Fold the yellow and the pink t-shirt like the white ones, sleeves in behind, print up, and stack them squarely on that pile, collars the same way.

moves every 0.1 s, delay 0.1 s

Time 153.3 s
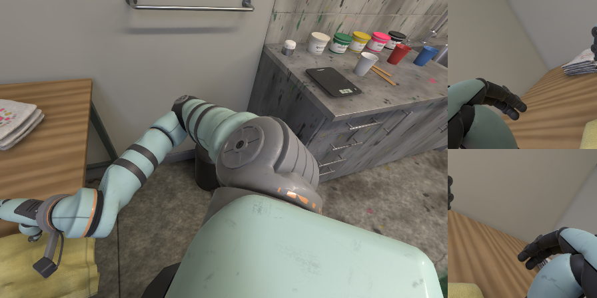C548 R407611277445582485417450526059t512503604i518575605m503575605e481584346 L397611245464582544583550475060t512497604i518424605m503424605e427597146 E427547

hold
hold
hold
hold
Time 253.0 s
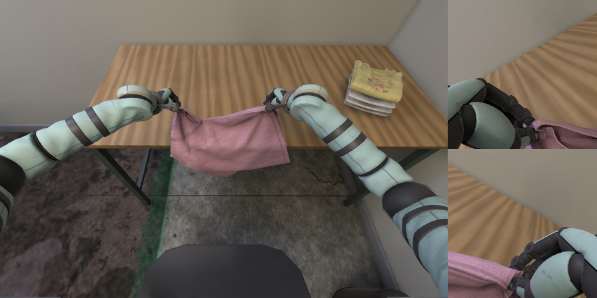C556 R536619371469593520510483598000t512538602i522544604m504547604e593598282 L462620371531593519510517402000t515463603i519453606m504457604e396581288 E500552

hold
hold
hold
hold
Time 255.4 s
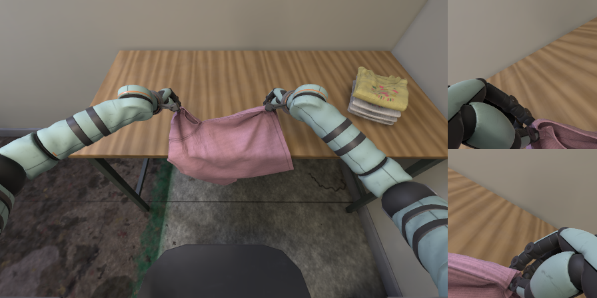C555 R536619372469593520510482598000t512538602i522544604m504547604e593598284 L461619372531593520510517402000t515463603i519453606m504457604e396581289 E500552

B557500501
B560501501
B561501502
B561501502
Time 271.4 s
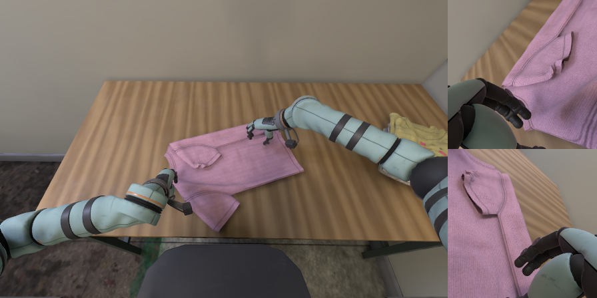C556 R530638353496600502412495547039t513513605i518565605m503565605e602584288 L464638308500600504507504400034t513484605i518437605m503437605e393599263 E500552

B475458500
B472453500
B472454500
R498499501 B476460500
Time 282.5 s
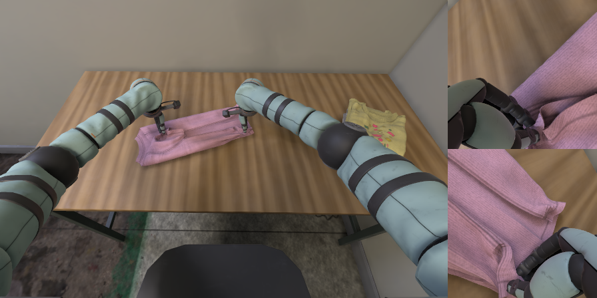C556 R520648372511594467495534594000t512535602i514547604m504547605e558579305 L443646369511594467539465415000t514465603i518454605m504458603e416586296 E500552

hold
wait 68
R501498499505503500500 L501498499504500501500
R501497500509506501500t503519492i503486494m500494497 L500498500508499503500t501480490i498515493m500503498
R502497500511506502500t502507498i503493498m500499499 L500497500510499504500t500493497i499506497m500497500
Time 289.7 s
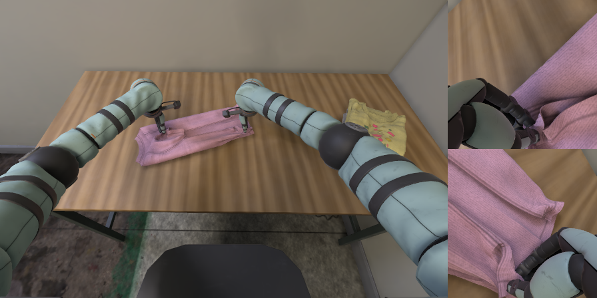C556 R520648372511595470497531595000t512535602i514547604m504547605e560580304 L443646369510595469539468414000t514465603i518454605m504458603e415587295 E500552

R502497500511506502500t500495501i502502500m499503500 L500497500510499504500t499503501i501499500m500494502
R502498500510506501500t499490501i500507500m499507500 L500497500510498504500t499511501i502493500m500488502
R502497501511506501500t499492502i500505501m500504501 L500498500510498504500t499508501i502496500m500493502
R502497502511506501500t499490501i500508501m500506501 L499498501511499504500t499511501i501492501m500492501
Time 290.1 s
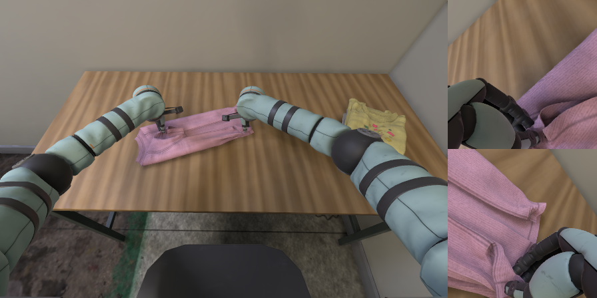C556 R520647373506598483504517598003t513532603i518548605m503549605e566582303 L443646370505598482542481411000t514466604i517452605m504454604e412589292 E500552

R502497502511506501500t500496500i500504500m500503500e506502498 L499497501510499504500t500504500i501497500m500498500
R502497501511505501500t500495500i500505500m500505500 L500497501510499504500t500506500i500494500m500494500
R503497501510505501500t500499500i500501500m500501500 L500496502510499504500t500501500i500499500m500498500
R503497502510506501500t500495500i500505500m500505500 L499497502510498504500t500505500i500495500m500494500
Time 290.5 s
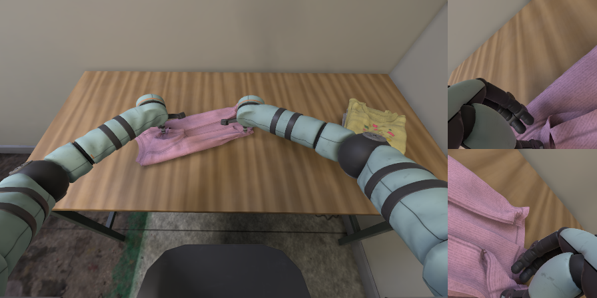C556 R521646375504600501514499599021t512523604i518556605m503556605e570584302 L442645372499600499545500410020t513477604i518445605m504445605e410591290 E500552

R502497502510506501500 L499497501510498503500i500496500
R502498502507504501500i500503500 L499497501506499502500
R502499502 L498498502
R502499504 L498499503
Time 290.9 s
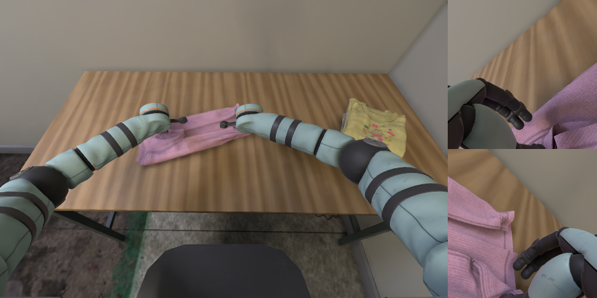C556 R522646377503599514522486597029t512518604i518560605m503561605e571586300 L442644373494599512546513412029t512481604i518440605m504439605e410593288 E500552

R501499506 L498499504e501495505
R502499508 L497499506e502494506
R502499509 L495499507
R502499510 L495499507
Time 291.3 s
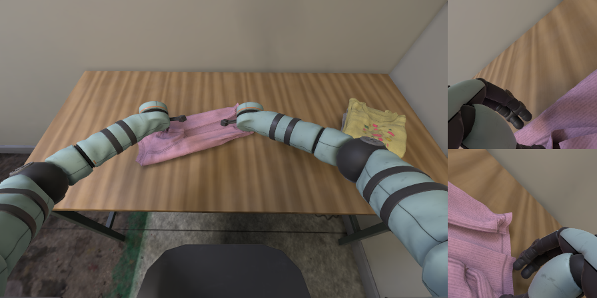C556 R522646380503599514522486597030t512518604i518561605m503561605e569586301 L440645376494599512546513412030t512482604i518439605m504439605e410591290 E500552

R502499510 L495499508
R503500510 L496499508
R503500510 L496499507
R503498509 L497499507
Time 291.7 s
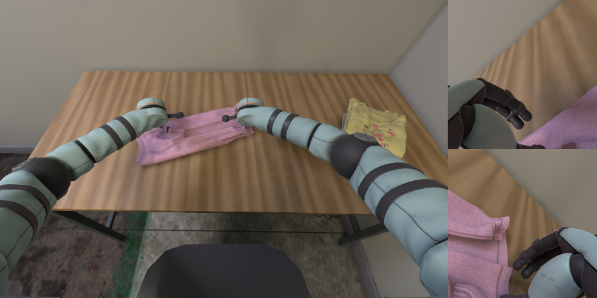C556 R523647384503599514522486597030t512518604i518561605m503561605e565584302 L438645379494599512546513412030t512482604i518439605m504439605e411590291 E500552

R503498508 L497499506
R503499506 L497499505
R503498504500499500500 L499498504
R503495503500498500500 L500495502500501500500
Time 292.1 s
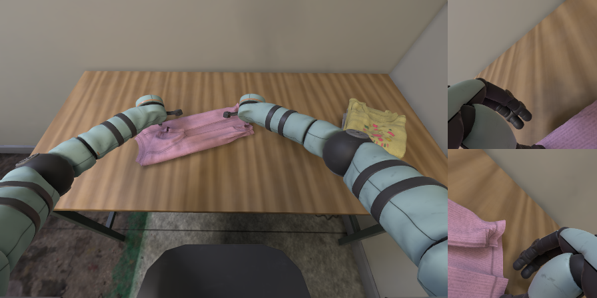C556 R524647389503599514522486597030t512518604i518561605m503561605e561583303 L436646383494599512546513412030t512482604i518439605m504439605e413589293 E500552

R503492502500496500500 L501492501500503500500
R504488500499493500500 L501488501499504500500
R504484500498490500500 L502484501499505500500
R504481501498488500500 L503480501499507499500
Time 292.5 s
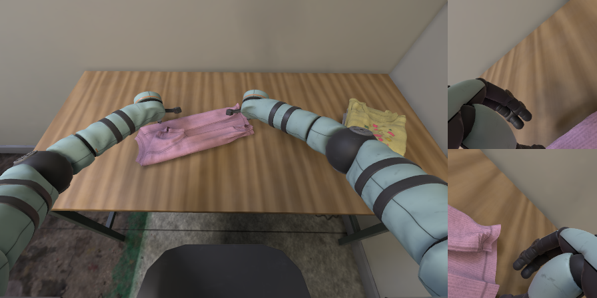C556 R525644390502599513515487598030t512518604i518561605m503561605e564581304 L436643384494599511543513411030t512482604i518439605m504439605e412587294 E500552

R504478501498486500500e516485505 L503478501498508499500
R503477501498486501500 L503478501498507499500
R503478500498486501500 L503478501498507499500
R503480500498487500500 L502480500498507499500
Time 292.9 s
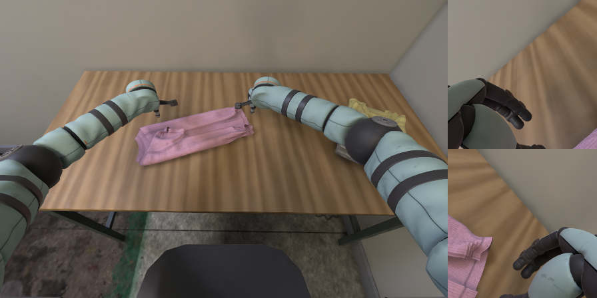C556 R527636391500599510496490599030t512518604i518561605m503561605e571576305 L438635385497599509533510406030t512482604i518439605m504439605e409583294 E500552

R502482500498489500500 L502482500498506499500
R501486499499492500500 L502486500499504500500e498490504
R501490499499495500500 L502491499499503500500
L500494499
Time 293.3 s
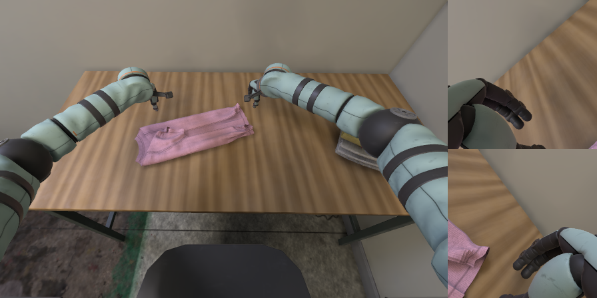C556 R527629391499600508479492597030t512518604i518561605m503561605e576571306 L439628385498600507525507403030t512482604i518439605m504439605e406579295 E500552

R501498499500499500500 L500497499
hold
R501498498
hold
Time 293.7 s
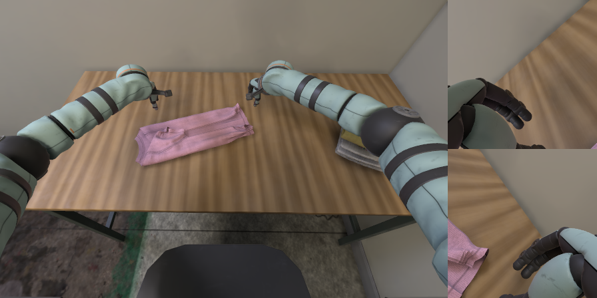C556 R527628392499600507477493597030t512518604i518561605m503561605e576571306 L439627386498600506524507403030t512482604i518439605m504439605e406578296 E500552

Lt500501500
R500498498500499500500 L501498498500501500500
R499498497500498500500i500501500 L502498499i500499500
R498498496500497500500 L504498499500502500500
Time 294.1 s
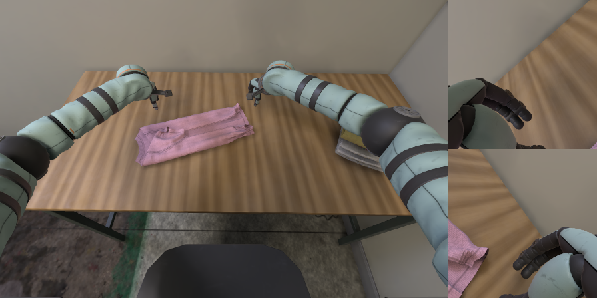C556 R528628392499600507476493597030t512518604i518561605m503561605e576571306 L439627385498600506523507403030t512482604i518439605m504439605e406578296 E500552

R498497495500495500500t500499500m500501500 L506497499500504500500m500499500
R497496494500493500500 L508496499500505500500
R496496493500491500500 L509496499500506501500t500501500
R496496492500490500500 L511496500500507501500
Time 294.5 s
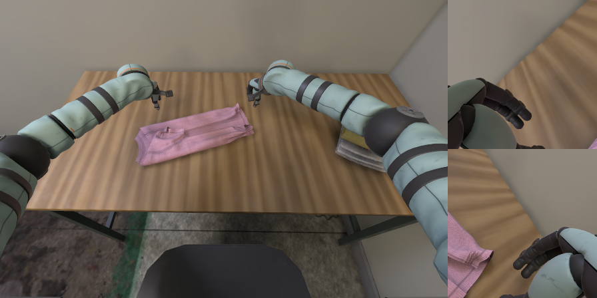C556 R527628390498600507471493595031t512518604i518561605m503561605e577571306 L440627386499600506519506402031t512482604i518439605m504438605e406578296 E500552

R496496491500489500500i500501500 L512496500500508501500i500499500
R495495490500487501500 L513496500500509501500
R494495490500486501500t500499500m500501500 L515495500500509500500t501501500m500499500
R494495489500486500500 L516495500500510500500
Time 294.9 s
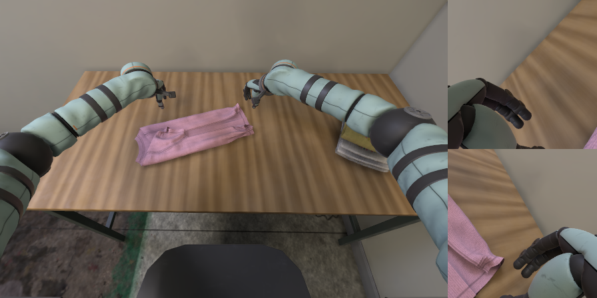C556 R524627387497600506453493588032t512517604i518562605m503562605e580570305 L446625386498600506506506400033t512483604i518438605m504438605e408577297 E500552

R493494488500485500500 L516495500500511501500
R493494488500484500500 L517495500499511501500t500501500
R492494488500483500500t501499500i500501500m500501500 L517495500499511501500i500499500
R492494487500482500500 L518495500500512501500
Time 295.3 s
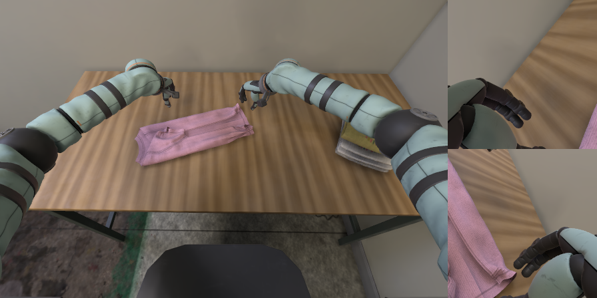C556 R521625382496600506434493575033t512517604i518562605m503563605e582571305 L453624387498600506490506401034t513484604i518438605m504437605e410576299 E500552

R492494487500482500500t500499500 L519494500500513501500t500501500m500499500
R492494487500482500500t500499500 L519494500500513501500
R492495486500481500500t500499500i500501500 L519494500500512500500i500499500
R492495486500481499500 L519494500499512500500
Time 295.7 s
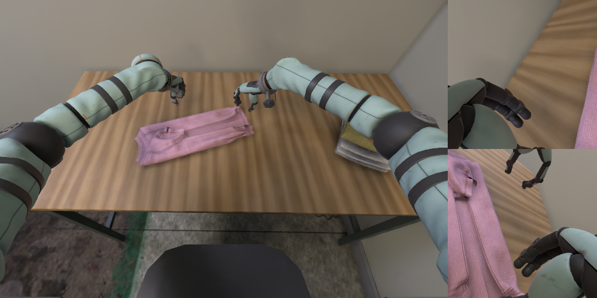C556 R517623377494600504416493554035t513516604i518563605m503564605e581572304 L461622387497600506471505404036t513485604i518437605m504436605e414575301 E500552

R491494487500482499500t500499500m500501500 L519495500499513501500t500501500
R491494487499482500500 L519495500500513501500
R492494487499482500500t500499500 L519494500500512501500m500499500
R492494487500482500500 L518494499500512501500
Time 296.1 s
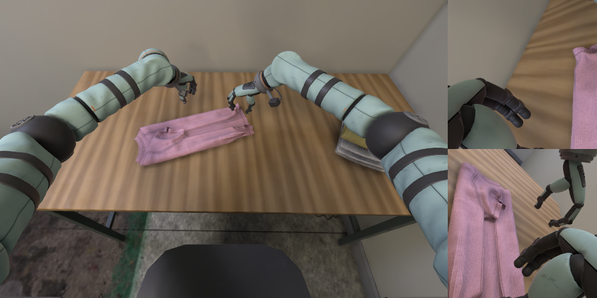C556 R513621372494600502404494529037t513515604i518564605m503564606e578572305 L470621388497600506453503412037t513485604i518436605m504436605e419573304 E500552

R493494488500483500500t500499500i500501500 L517494500500512501500t500501500i500499500
R492494488500484500500 L517495500499511501500
R492494488500484500500m500501500 L516495499499511501500m500499500
R493495489500485499500 L516495499500510501500
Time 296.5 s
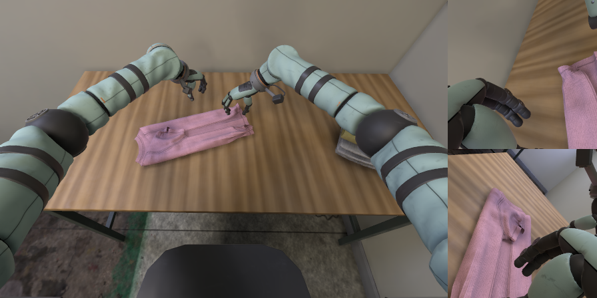C556 R510619367494600501400493503038t512514604i518565605m503565606e573572306 L477619389496600505438502421038t513486604i518435605m504435605e426572306 E500552

R493495489500486499500t500499500i500501500 L515496499500510501500t500501500i500499500
R494495490500487500500 L513495500500509500500
R495496491500488500500m500501500 L512495499500508500500
R496496492500490500500 L511496499500507501500
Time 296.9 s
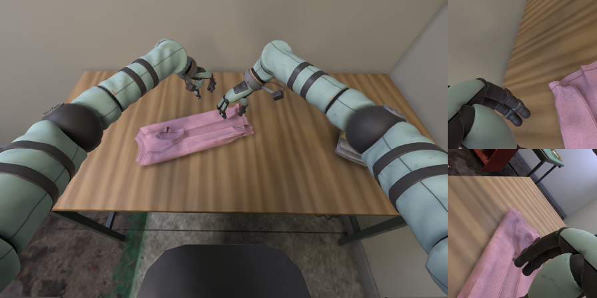C556 R507618363494600499402494481039t512513604i518565605m503565606e568571307 L484618389496600505427501432040t513487604i518435605m504434605e433570308 E500552

R496496492500491500500t500499500 L509496499500506501500t500501500m500499500
R496496493500493500500 L508497498500505500500
R497497495500494499500i500501500 L506497498500504500500i500499500
R498497496500496499500 L504497498
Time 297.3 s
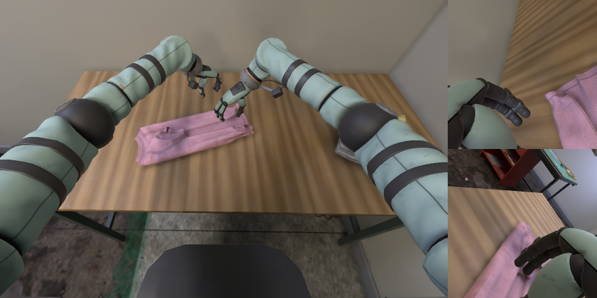C556 R505617360494600499406494467040t512513604i518566605m503566606e565570308 L488617389496600505421500439041t512487604i518434605m504434605e438568309 E500552

R499498496500498500500 L502497498500502500500
R500498497500499500500
hold
hold
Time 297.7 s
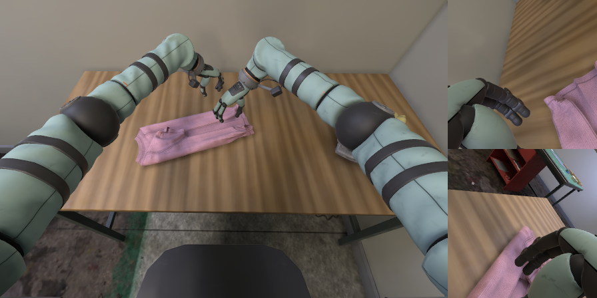C556 R504617359495600498407494463041t512513604i518566605m503566606e563570308 L489617390496600505419500442041t512487604i518434605m504434605e441567309 E500552

hold
hold
hold
L499498497
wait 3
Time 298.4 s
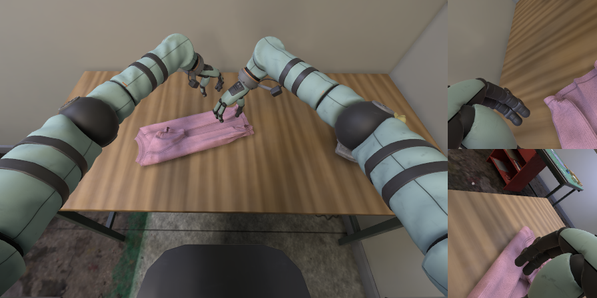C556 R504617359495600498407495463041t512513604i518566605m503566606e563569308 L489617389496600505419500442041t512487604i518434605m504434605e440568309 E500552

B504501495
B514502480
B525503464
B531504455
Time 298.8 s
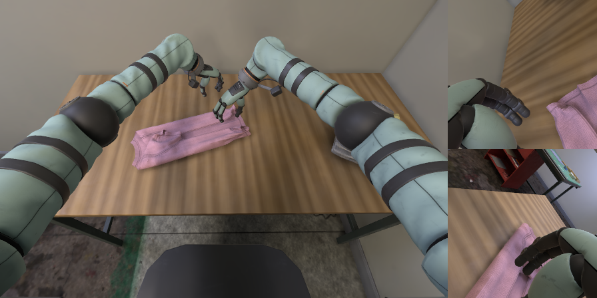C555 R505616361495600499407495463041t512513604i518566605m503566606e562570311 L489616390496600506419500442041t512487604i518434605m504434605e440568309 E500552

B530505458
L500499500 B520504471
hold
hold
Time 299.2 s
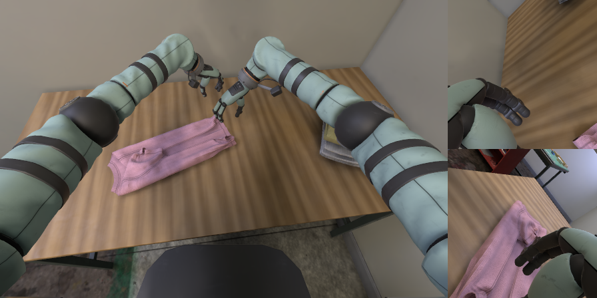C556 R504618358495600497407494463041t512513604i518566605m503566606e563569304 L489618388496600504419499442041t512487604i518434605m504434605e440567304 E500552

hold
hold
hold
hold
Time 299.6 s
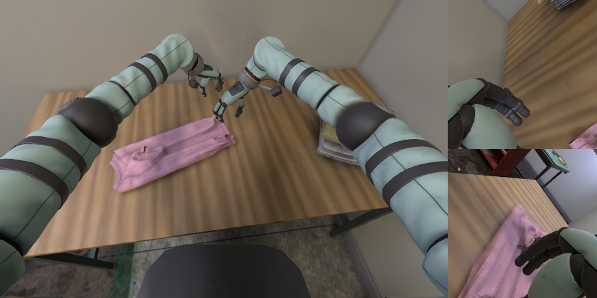C555 R504616360495600499407495463041t512513604i518566605m503566606e564570310 L489616390496600506419500442041t512487604i518434605m504434605e439568311 E500552

hold
hold
hold
hold
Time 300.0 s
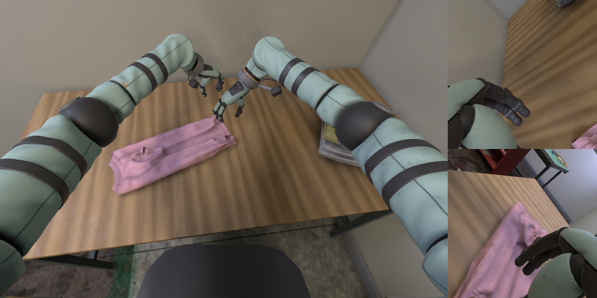C556 R504617359495600498407494463041t512513604i518566605m503566606e563569308 L489617389496600505419500442041t512487604i518434605m504434605e440568308 E500552

R500500498 L500500497
R500507499e494514500 L500508499e505512500
R500516500e495528500 L500517499e504526501
R500524499499500500500e496534501 L500524499499500500500e502533502
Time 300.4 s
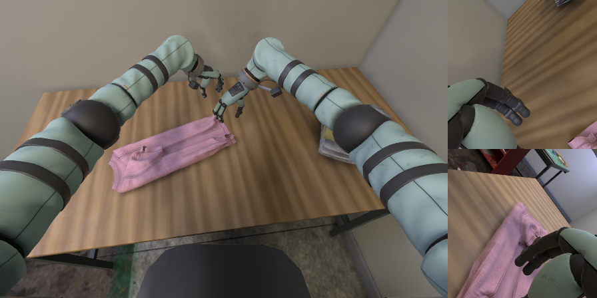C556 R504617359495600498407494463041t512513604i518566605m503566606e563571308 L489618389496600505419500442041t512487604i518434605m504434605e440569309 E500552

R500525499e498534502 L499524499e501533502
R500521499e501530503 L500520499e499531503
R500517498e503529504 L500517498e497530503
R501516498e503528504 L500516497e496530504
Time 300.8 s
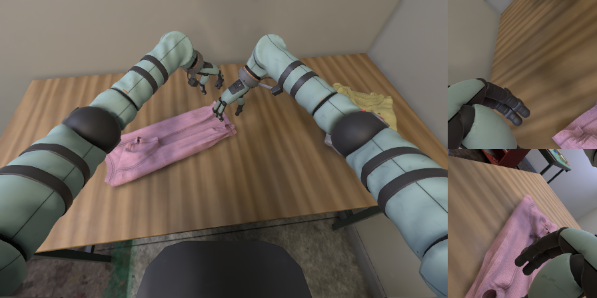C558 R504619355495600497407494463041t512513604i518566605m503566606e563576304 L489619385496600504419499442041t512487604i518434605m504434605e440574305 E500552

R500513498e504526505 L500513498501500500500e496529504
R500506498501500500500e505521506 Le496524505
R500499499 L500498498
hold
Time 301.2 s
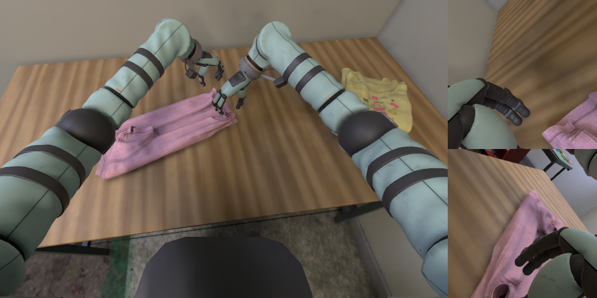C560 R504614349495600498407495463041t512513604i518566605m503566606e566577300 L489614379496600505419500442041t512487604i518434605m504434605e437576301 E500552

hold
hold
hold
R499503499 L499503499
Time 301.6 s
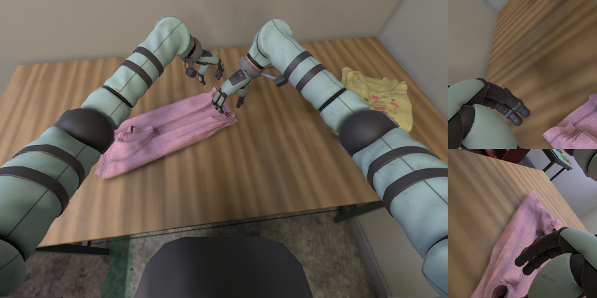C560 R504614350495600498407494463041t512513604i518566605m503566606e567578301 L489614380496600505419500442041t512487604i518434605m504434605e436577302 E500552

R498506498 L498506497500501499500
R498510497 L496510495
R497512497 L496512495501502498500
R497513497500499500500 L497512495
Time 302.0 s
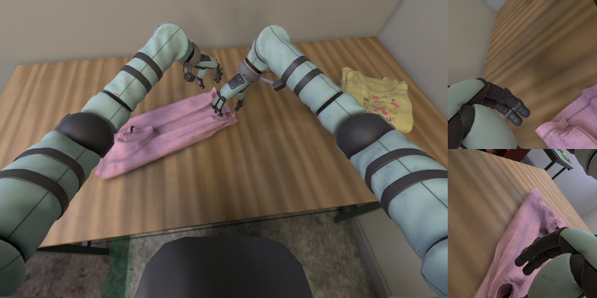C560 R504617349495600498407494463041t512513604i518566605m503566606e566579300 L488618378497600505418501443041t512487604i518434605m504434605e435579300 E500552

R498513497 L497513496500501499500
R499512498 L498512497
R500510499 L499510498
R500509499 L500509499
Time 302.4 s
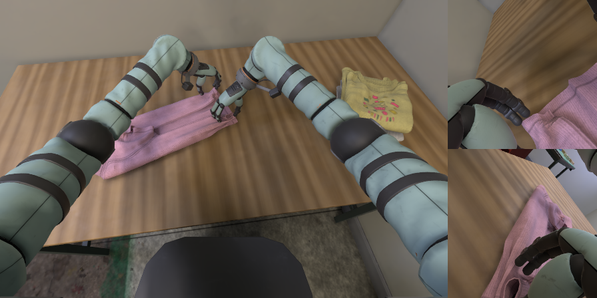C560 R503623349495600498408494462041t512513604i518566605m503566606e564581299 L487623378499600506417502444041t512487604i518434605m504434605e435582299 E500552

R500508498 L501508498
R501506498 L501506498
R501504499 L500504499
hold
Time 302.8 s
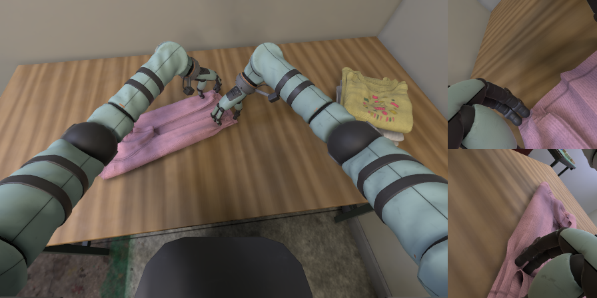C560 R503627349495600498408494462041t512513604i518566605m503566606e563582299 L488627378499600506417502444041t512487604i518434605m504434605e436583298 E500552

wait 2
Rt501499501
hold
L500499499
Rt501498500
hold
L500498499
hold
Rt500498500
R500500498 L500500499
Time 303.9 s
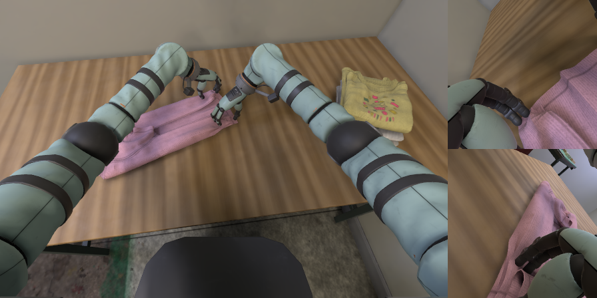C560 R503627349495600498408495462041t513512605i518566605m503566606e562582299 L488628378499600506417502444041t512487604i518434605m504434605e436583298 E500552

R500501498 L500501499
L500502499
L500502499
L500502499
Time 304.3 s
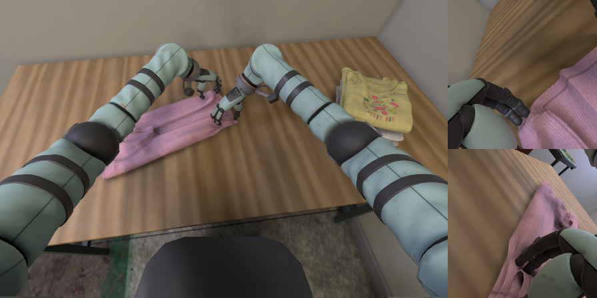C560 R503628349495600498408495462042t512512605i518566605m503566606e562583299 L488628378499600506417502444042t513488604i518434605m504434605e437583299 E500552

R500501500 Li499500500
Lt500501501
R501501499
R501502499t501498500
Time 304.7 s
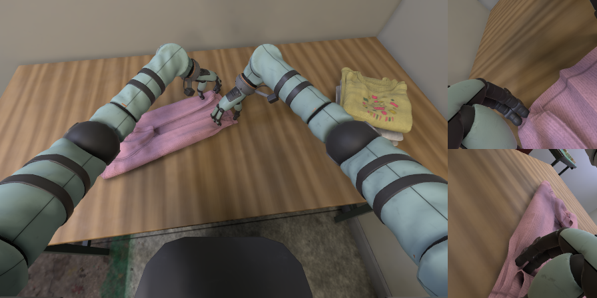C560 R503628349495600498408495462042t512512604i518566605m503566606e562582299 L488628379499600506417502444042t513488605i517434605m504434605e437583299 E500552

hold
R500501499m501501500 Lm499499500
Rt501499500m501500500 Lt500500499m499500500
R499501499t501504500i500497500m500498500 L499502498t500495499i500503500m500502500
Rt501510499i500494499m500496499 L498502498t501490498i500506499m501504499
R498501498t502517497i499489498m500494498 L498502498t501483497i500511498m501506498
Rt502524494i499485497m500491498 L498502497t502476494i500515497m500508498
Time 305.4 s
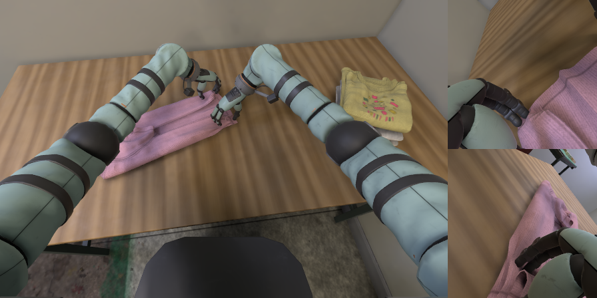C560 R503628349495600498408495462037t512515604i518564605m504565605e562583299 L487629378499600506417502444037t513485604i517436605m503436605e437583299 E500552

R498500498500500500500m500492499 L498501497i500512498m500507499
R498500498t501510498m500494500 L498501498t501489498i500508499m500506500
R498500498t500501501i500496500m500496500 L498500497t500498501i500504500
R498500497t499498502i500498501 L498501497t500501501i500502500
